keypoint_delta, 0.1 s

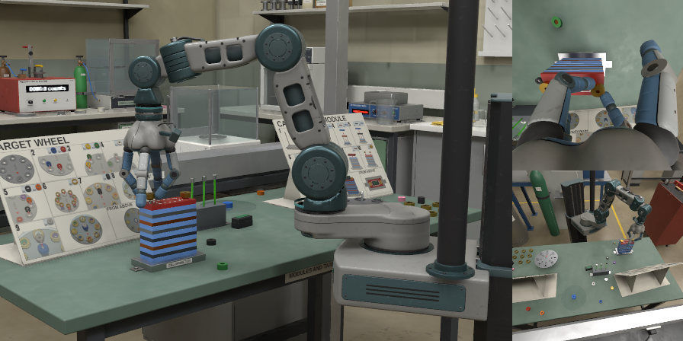R -229 312 1582, 0 100 0, -100 0 6, 19, tips 0 -19 157, 97 0 156, 0 20 157, -97 0 156. Base. Camera 1342, 0 16 99, 100 -1 0

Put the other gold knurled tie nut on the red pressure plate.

R500507501485500500514500498t500506498i500500500m500492496r499500499 B500500500
